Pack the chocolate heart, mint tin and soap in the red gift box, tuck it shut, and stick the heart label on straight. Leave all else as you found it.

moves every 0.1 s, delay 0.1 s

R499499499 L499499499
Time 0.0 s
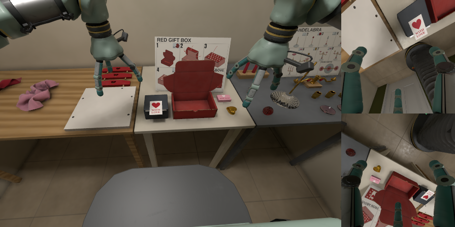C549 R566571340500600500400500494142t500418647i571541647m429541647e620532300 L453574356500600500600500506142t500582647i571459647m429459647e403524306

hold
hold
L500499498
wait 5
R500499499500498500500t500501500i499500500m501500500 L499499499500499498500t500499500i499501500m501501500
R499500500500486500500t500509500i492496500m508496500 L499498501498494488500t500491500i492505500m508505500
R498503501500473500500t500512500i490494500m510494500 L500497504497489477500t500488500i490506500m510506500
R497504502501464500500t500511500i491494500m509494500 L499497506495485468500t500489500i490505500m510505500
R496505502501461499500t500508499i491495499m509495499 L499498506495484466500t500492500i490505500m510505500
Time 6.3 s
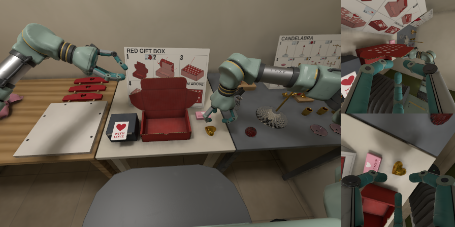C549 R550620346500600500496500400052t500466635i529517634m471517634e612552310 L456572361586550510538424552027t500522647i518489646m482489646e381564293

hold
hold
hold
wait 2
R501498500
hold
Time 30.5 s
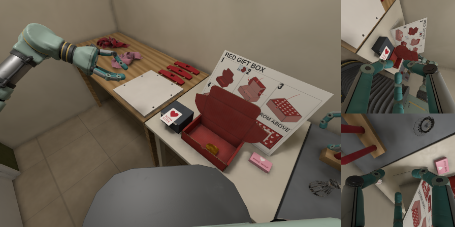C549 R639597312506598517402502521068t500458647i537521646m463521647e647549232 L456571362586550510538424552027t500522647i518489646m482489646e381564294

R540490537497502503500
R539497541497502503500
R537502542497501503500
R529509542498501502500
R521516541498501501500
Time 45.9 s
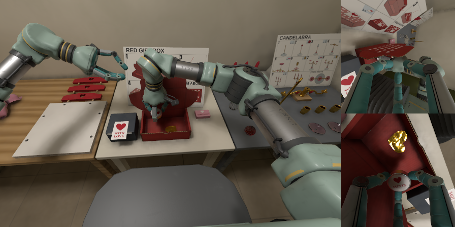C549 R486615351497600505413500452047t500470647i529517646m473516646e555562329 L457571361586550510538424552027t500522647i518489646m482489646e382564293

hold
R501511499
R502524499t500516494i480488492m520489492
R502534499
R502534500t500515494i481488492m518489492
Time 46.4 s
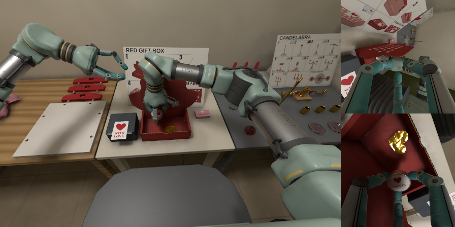C549 R486619352497600505413500452047t500470647i529517646m473516646e555564328 L457571361586550510538424552027t500522647i518489646m482489646e382564293

R502532500m518490493
R501530499i482489493
R501523499m517490493
R501516498t500511496i486492495m513492495
Rt500504499i495497499m505497499
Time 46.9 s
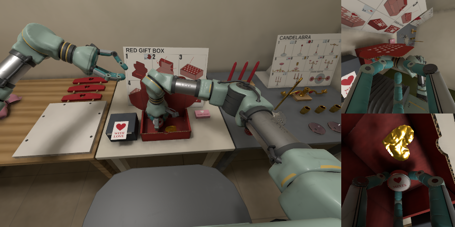C549 R486633352497600505412500452047t500470646i529517646m473516646e555574326 L457571361586550510538424552027t500522647i518489646m482489646e382564293

R501502498500499500500t500499500i501500500m499500500
Rt500498500i502501500m498501500
Rt500497500i503501500m498502500
Rt500496500i503502500m497502500
Rt500495500i504502500m497502500
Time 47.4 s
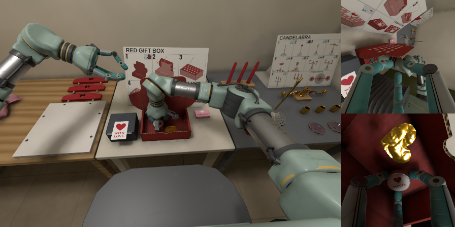C549 R486635352497600505413500451053t500467647i531519646m470517646e555575326 L457571361586550510538424552027t500522647i518489646m482489646e382564293

Rt500496500i501500500
Rm498501500
hold
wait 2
R501483499
R502467499t500496500i504502500m496502500
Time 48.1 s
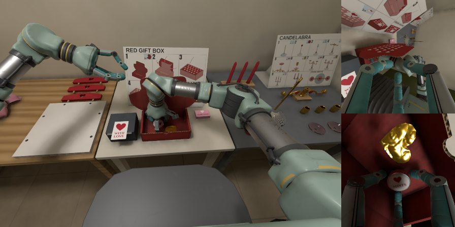C549 R486635352497600505413500451061t500462647i533519646m467519647e555575326 L457571361586550510538424552027t500522647i518489646m482489646e382564293

R507453499500501501500t500493500i506503500m494503500
R516455498500502500500
R534466496499505500500i503502500
R551480495499507499500
R564491493498509500500
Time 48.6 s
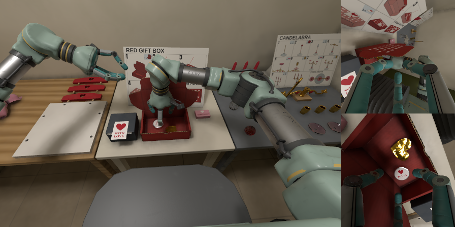C549 R494619351497600505411499454073t500455647i539522646m461522647e561565328 L457571361586550510538424552027t500522647i518489646m482489646e382564293

R568494493499510500500
R569495493498510500500
R569496493498510499500
R568496493498510499500
R567496493498510499500
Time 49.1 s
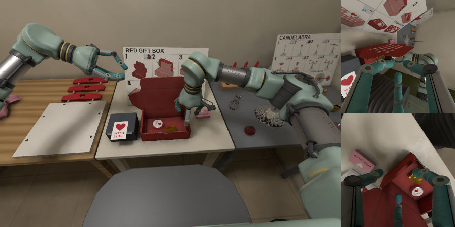C549 R523617349498600503405499468073t500455647i539522646m461522647e587564323 L457571361586550510538424552027t500522647i518489646m482489646e381564293

R563497498499510499500
R556498505499509499500
R539501519499509499500
R522503535498510499500
R505506550498510499500
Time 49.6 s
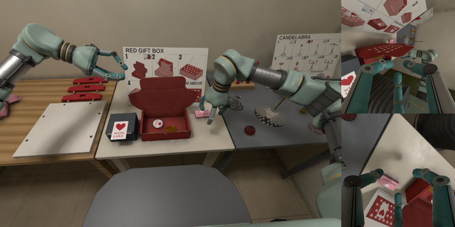C549 R547616352499600502402499482073t500455647i539522646m461522647e607562313 L456571361586550510538424552027t500522647i518489646m482489646e381564293

R495507556499509499500
R493505541500506499500
R495501520
R499498504
hold
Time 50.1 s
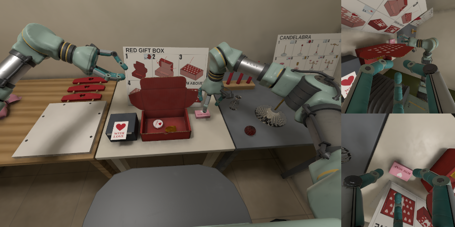C549 R546619368500600499400500492073t500455647i539522646m461522647e597562319 L457572361586550510538424552027t500522647i518489646m482489646e381564292

hold
R499510500501499500500
R498522500500497500500
R498531500500497500500
R499530499500497500500
